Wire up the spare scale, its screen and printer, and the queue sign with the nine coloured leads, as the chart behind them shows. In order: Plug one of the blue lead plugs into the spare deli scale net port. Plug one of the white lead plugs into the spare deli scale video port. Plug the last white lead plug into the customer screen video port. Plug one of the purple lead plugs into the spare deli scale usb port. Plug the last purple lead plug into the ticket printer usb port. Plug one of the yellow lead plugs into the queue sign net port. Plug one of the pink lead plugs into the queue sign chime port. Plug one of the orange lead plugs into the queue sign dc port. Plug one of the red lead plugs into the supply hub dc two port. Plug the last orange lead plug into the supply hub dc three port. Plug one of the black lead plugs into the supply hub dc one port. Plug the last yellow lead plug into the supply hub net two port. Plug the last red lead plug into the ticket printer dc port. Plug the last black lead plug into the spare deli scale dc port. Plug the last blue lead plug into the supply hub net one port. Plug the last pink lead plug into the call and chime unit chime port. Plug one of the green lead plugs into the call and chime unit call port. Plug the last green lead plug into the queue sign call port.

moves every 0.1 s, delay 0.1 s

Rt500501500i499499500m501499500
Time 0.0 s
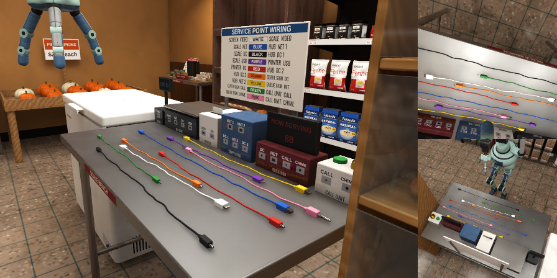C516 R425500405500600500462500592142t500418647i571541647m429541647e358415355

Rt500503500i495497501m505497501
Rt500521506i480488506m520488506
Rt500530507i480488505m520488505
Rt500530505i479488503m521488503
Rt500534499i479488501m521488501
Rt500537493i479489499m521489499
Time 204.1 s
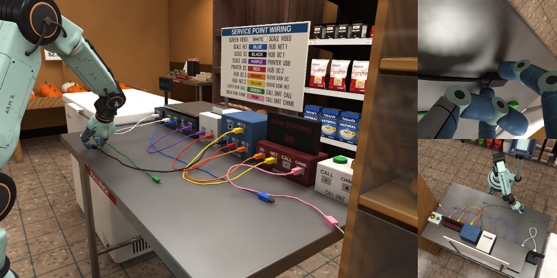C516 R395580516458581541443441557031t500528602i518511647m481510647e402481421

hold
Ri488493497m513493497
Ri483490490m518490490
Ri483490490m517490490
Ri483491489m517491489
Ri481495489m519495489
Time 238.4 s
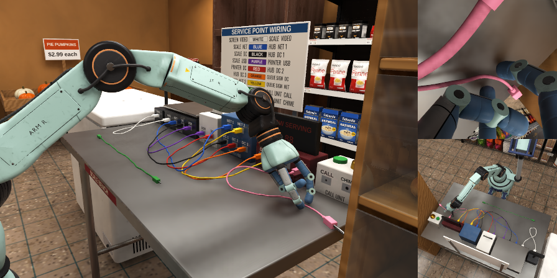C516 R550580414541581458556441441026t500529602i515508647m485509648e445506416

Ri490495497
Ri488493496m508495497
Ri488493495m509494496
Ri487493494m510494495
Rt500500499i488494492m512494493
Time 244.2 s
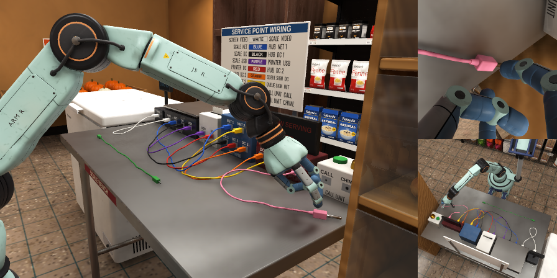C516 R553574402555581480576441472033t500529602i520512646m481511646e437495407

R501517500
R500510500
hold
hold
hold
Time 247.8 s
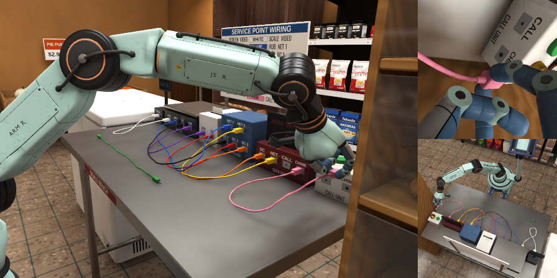C516 R563559405548581534566441547020t500529602i513504643m488501642e447502394

R500526503501499499500
R500525503501499499500
R501518503501499499500
R503510504
R504504504
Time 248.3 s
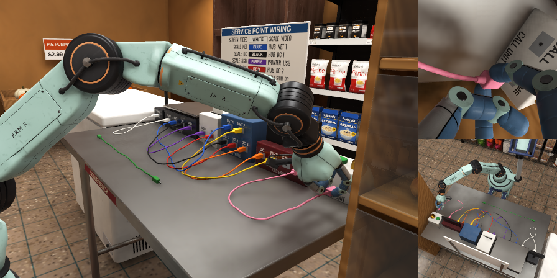C516 R564571407549579536564439547020t500529602i513504643m488501642e449504394

R505501504
R506500504
R506500504
R506500505
R506500505
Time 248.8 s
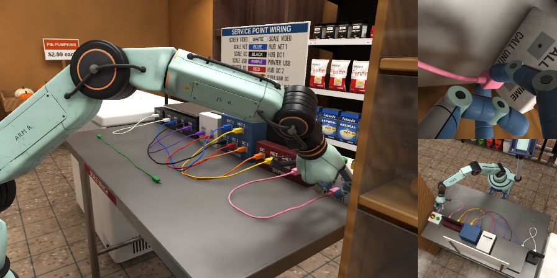C516 R567572409549579536564439547020t500529602i513504643m488501642e451507394

hold
hold
hold
hold
hold
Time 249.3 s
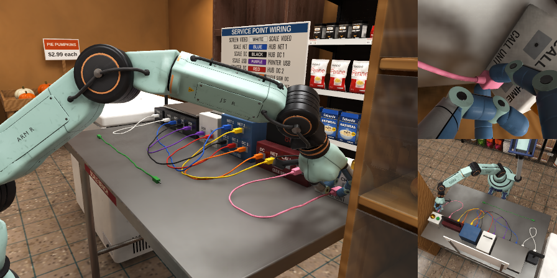C516 R568572411549579537564439547020t500529602i513504643m488501642e452508395

hold
hold
hold
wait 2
R501500501
R504500502
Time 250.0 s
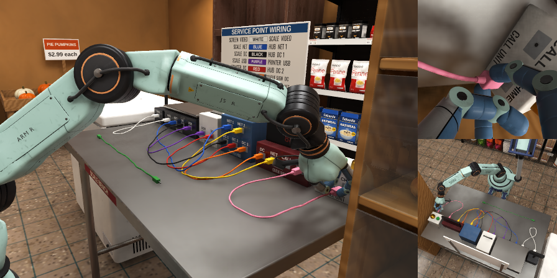C516 R568572411549579537564439547020t500529602i513504643m488501642e452508395

R507500505
R509501506500501500500
R510501507
R511501508
R510501508500501500500
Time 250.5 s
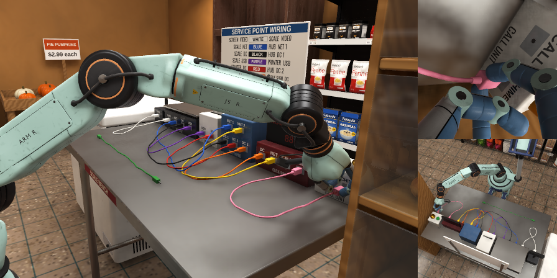C516 R571571412549579536564439546020t500529602i512500641m488498641e454511395

R511501509
R511501510
R509502508
hold
hold
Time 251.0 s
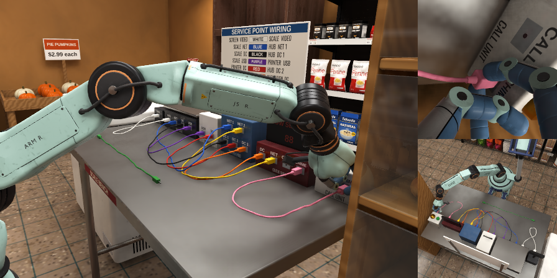C516 R574571414549580535565439546021t500529602i512497640m487494640e457515395

R501501502
R498501501
R497501500
R497501499
hold
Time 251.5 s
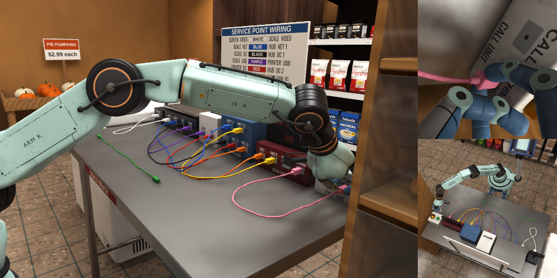C516 R573571414550579535565439546020t500529602i512500641m487497641e456514395

R499500500
R499500501
hold
Rt500499499i500503498m502503498
Rt500499498i508504499m492505499
Ri508504499
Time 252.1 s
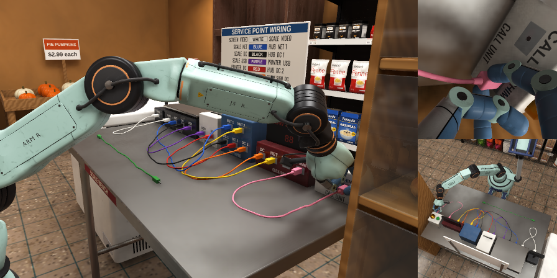C516 R573572413550579535565439546021t500528602i512502642m486500642e456513395

Ri509504498m492505498
Ri507505501m493506500
Rt500500501i501504504m499505504
Rt500501502i496501504m505502504
Ri495500503m507501503
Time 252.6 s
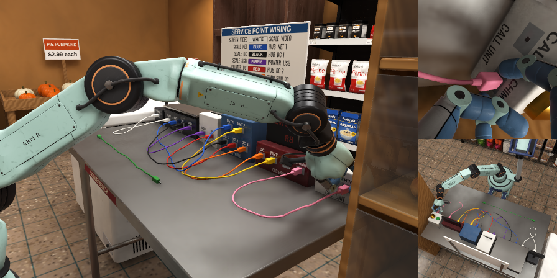C516 R573572414550579536565439546036t500528601i523509642m476508642e456513395

Ri497500503m504501503
Ri499501502
hold
hold
R486493494500502500500
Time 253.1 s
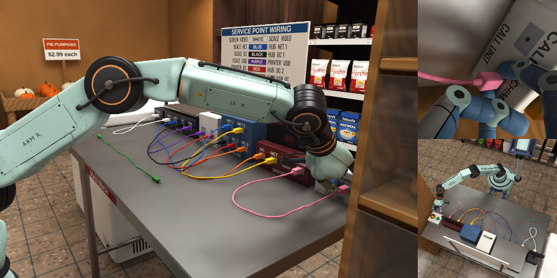C516 R573572414550579535565439546031t500529602i518510646m482510647e456513395

R472486489500505500500
R459484493500511500500
R452489500499517500500
R449490508499519501500
R449490514500519501500
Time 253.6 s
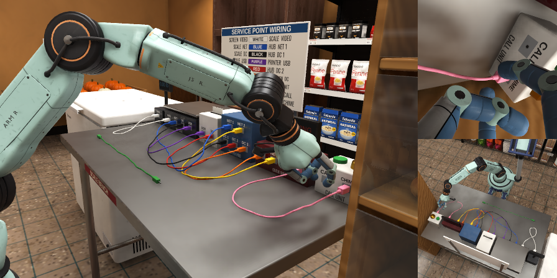C516 R551565412557579523573439529031t500529602i518510646m482510647e433490401

R453490519500518501500
R453490522500518502500
R452492523500518502500
R451495524500519502500
R452497524500519502500
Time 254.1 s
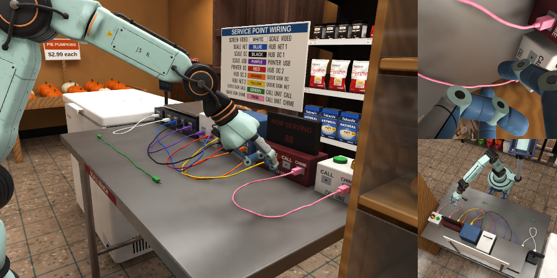C516 R527561421560580505579439505031t500529602i518510646m482510647e412480406

R453499523500519502500
R453500523499519501500
R452500522499519501500
R452500522500519501500
R453500522500520502500
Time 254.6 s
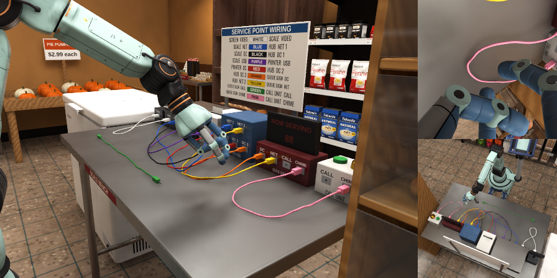C516 R501560432558580483576440477031t500529602i518510646m482510647e397475404

R454502522500520502500
R453504522500519501500
R453506521500519501500
R454507522500520502500
R454510522499520502500
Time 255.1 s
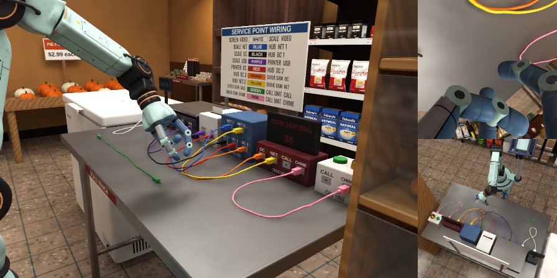C516 R475562442548580465563440451031t500529602i518510646m482510647e396475403

R457513520499519502500
R470519514500517501500
R485523508500514501500
R495516504500508501500
R498505501500503501500
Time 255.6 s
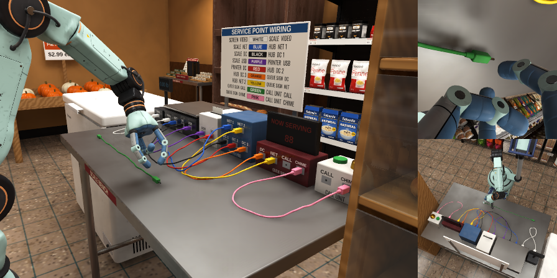C516 R458571450535580452547441434031t500529602i518510646m482510647e401478412

R499500500
hold
hold
hold
R502509499
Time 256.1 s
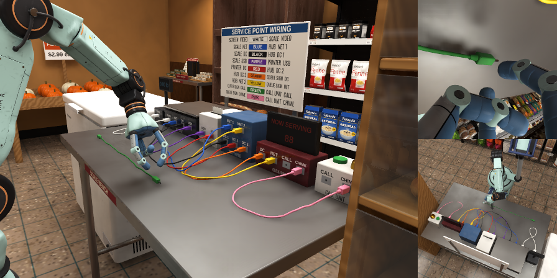C516 R458572450534581452546441434031t500529602i518510646m482510647e402478413

R504518498
R504520498
R502517499
R500510499
hold
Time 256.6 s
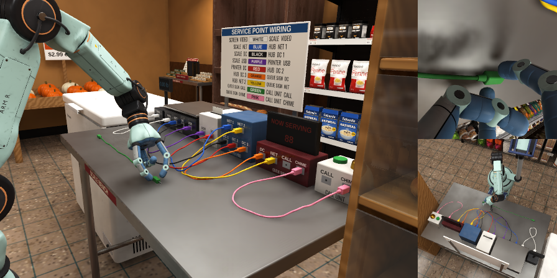C516 R459580449534581451546441434031t500529602i518510646m482510647e405480417

R500500500
hold
Ri492495500m509495500
Ri483490490m517490490
Ri483490490m517490490
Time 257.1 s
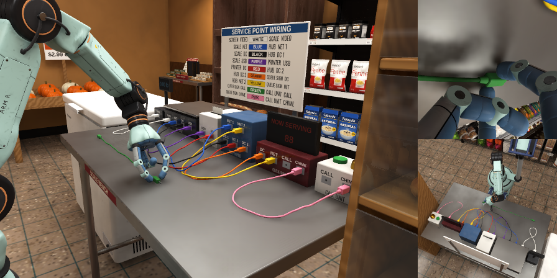C516 R459580449534581452546441434025t500529602i514508646m486508647e405480417

Ri483491489m517491489
Ri481495488m519495488
Ri480498488m520497488
Rt500500499
Rt500499498i481499489m519498489
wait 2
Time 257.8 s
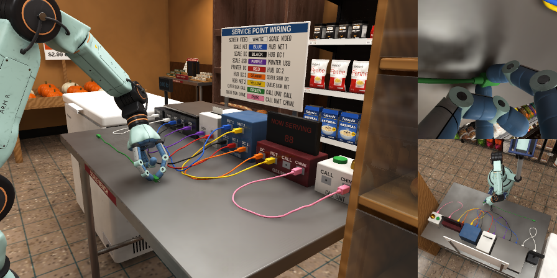C516 R459580449534581452546441434018t500528601i511501642m489502643e405480417

hold
R503489498500499500500
R507479493500496500500
R516480480501491500500
R526487468500486500500
R531491462500484500500
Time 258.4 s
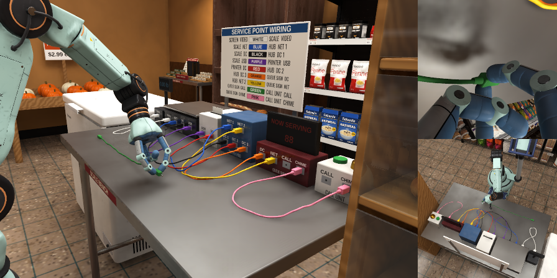C516 R463574445537581454551441437017t500528600i511501642m489501643e401478411

R533491461500484499500
R533490461500484499500
R533490460500483500500
R533491461500484499500
R533491463500484499500
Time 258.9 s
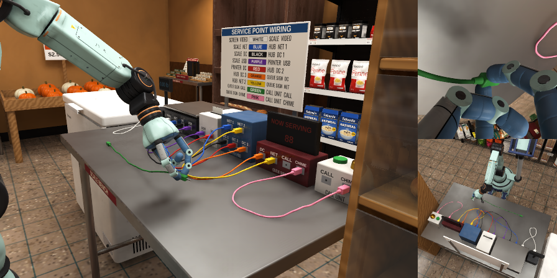C516 R482569424548581468568442455017t500528600i511502642m489501643e392474400

R537490470500483499500
R540490480500482499500
R542491488499482499500
R544492492499482498500
R546492493500482498500
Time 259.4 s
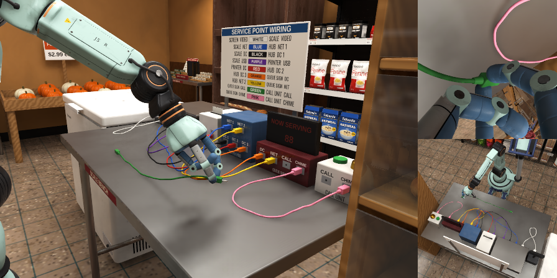C516 R502564411556582485579442479017t500528600i511502642m489501643e392474402

R545493492500482499500
R545495491500482499500
R545499491500482499500
R544503491500482499500
R543505492500482499500
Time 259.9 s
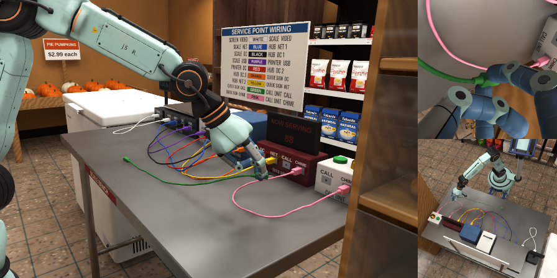C516 R527561408558581505581442506017t500528600i511502642m489501643e410479404

R543507494500482499500
R543509497500481499500
R541510504500482499500
R539511510500482499500
R533510514500484499500
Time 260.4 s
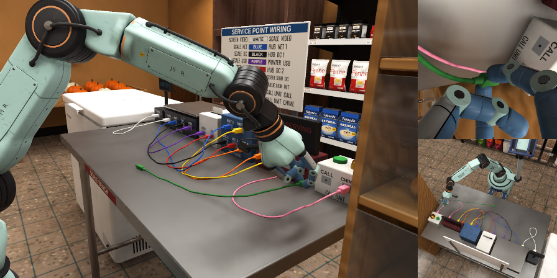C516 R552566408552581526573442536017t500528600i511502642m489501643e438494398

R526508514500487499500
R514504510500493499500
hold
hold
hold
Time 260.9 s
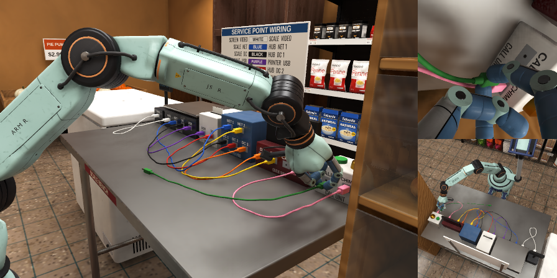C516 R561568413548581534566441547017t500528600i511502642m489501643e446501397

R498504508502500499500
R496507517503500498500
R496507519502500497500
R497505515502500498500
R500503510
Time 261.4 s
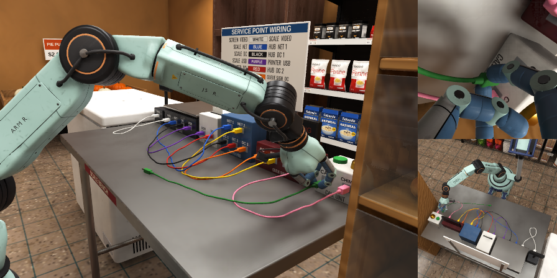C516 R560571419551578536564438545017t500528600i511502642m489501643e444500400

R503501506
R505501504
R505500503
R505500503
R505500504
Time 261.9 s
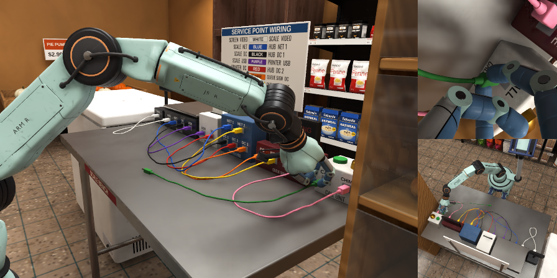C516 R561571422551578537564437544017t500528600i511502642m489501643e445501400

R505500505
R505500504500500499500
R504500503
hold
hold
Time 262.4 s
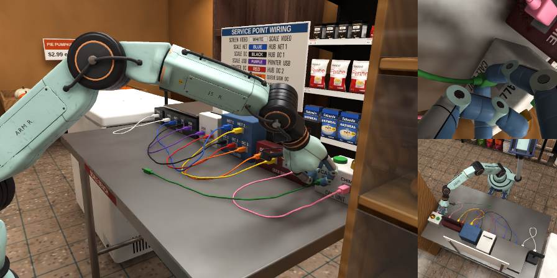C516 R563571424551577537563437544017t500528600i511500641m489499642e447503401

hold
R505501503
R509501505
R510502507
R510501507500499500500
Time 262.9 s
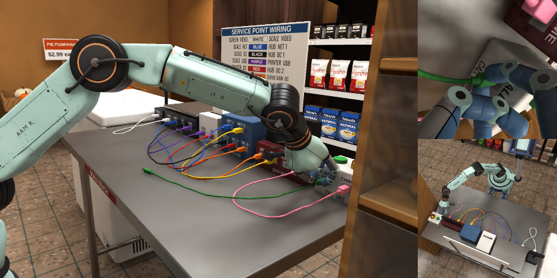C516 R565571424551577537564437544017t500528600i511498640m489498641e448504401

R508502506
hold
hold
hold
R501501501
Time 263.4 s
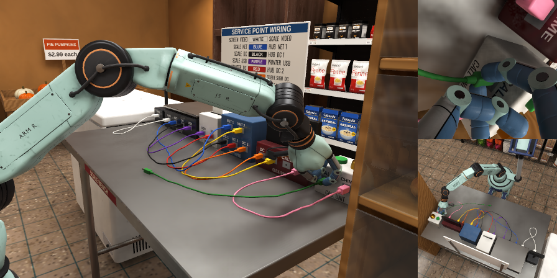C516 R567571426551578537563437545019t500528600i511496639m489495639e450506401

R499501499
R497501498
R497501498
R498501499
hold
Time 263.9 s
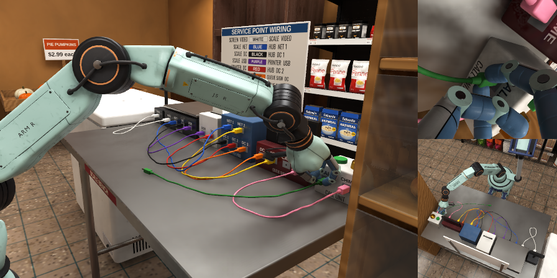C516 R565571425551577537563437545017t500528600i511500641m489499642e449505401

hold
Rt500501502i501503499m499503499
Ri508505499m492505499
Ri508504499m492504499
Ri508504498m492504498
Rt500499499i507506503m493506503
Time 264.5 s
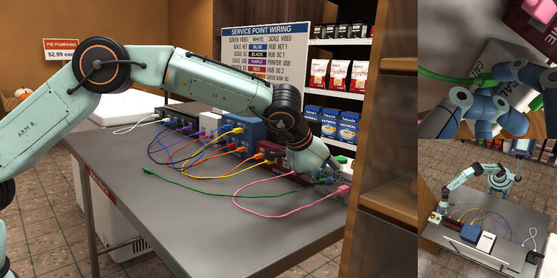C516 R565572425551577537563437545027t500529602i517504640m482504640e448505401

Rt500499498i501505505m499505505
Ri496502504m504503504
Ri497501503m503502503
Ri498501502m502501502
Rt500500501
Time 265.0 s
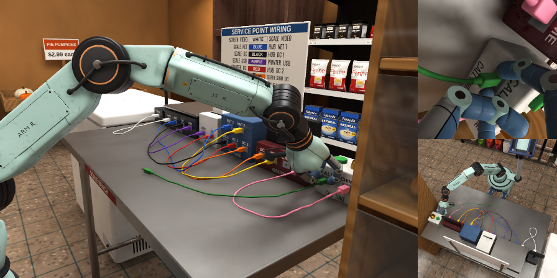C516 R565572425551577537563437545031t500528600i519510646m481510646e448505401

Rt500501502
Ri499500501
R498499499i499501502
R488493494500499500500
R476487490500496500500i499500500
R467487492500490500500i500499499
R462491495499485501500
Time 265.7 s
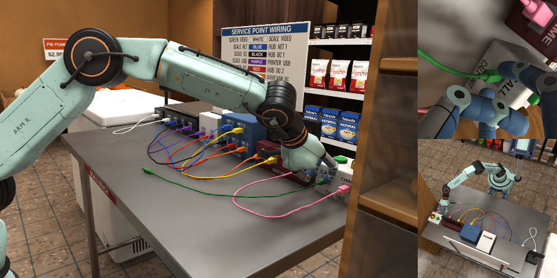C516 R560569422550577539562437547031t500529602i518511648m481510646e444500400

R462493500499482501500
R463493505500481501500
R463492511500482501500
R463491514499482501500
R463491516499481501500
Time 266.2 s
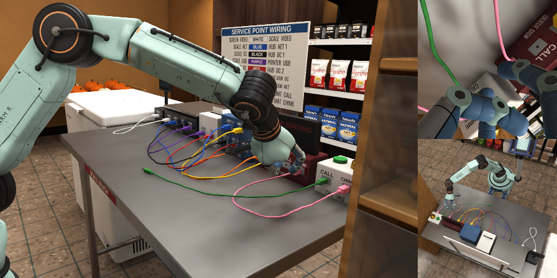C516 R536563425534578553542437566031t500529602i518510647m481510646e431489399

R465492516499481501500
R464494516499481501500
R463497516500482501500
R463499516500482501500
R463500517499481501500
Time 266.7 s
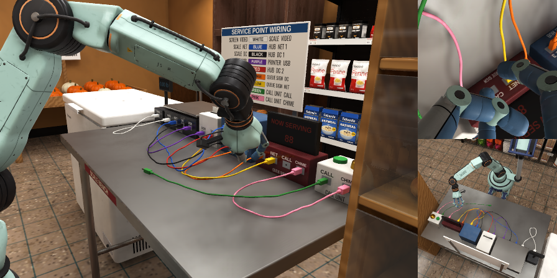C516 R515560433515579560517438577031t500529602i518510647m481510646e423485402

R462500517499481501500
R462500517499481501500
R463500516499481501500
R462500517500481501500
R463500517500482501500
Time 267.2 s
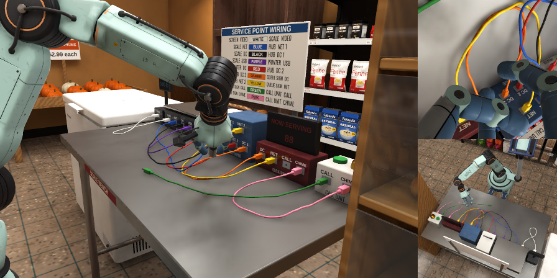C516 R496560441495580560492440579031t500529602i518510647m481510646e418482404

R463501517499481500500
R463502517499481500500
R463504516500482501500
R463507516499481501500
R464508516499482500500
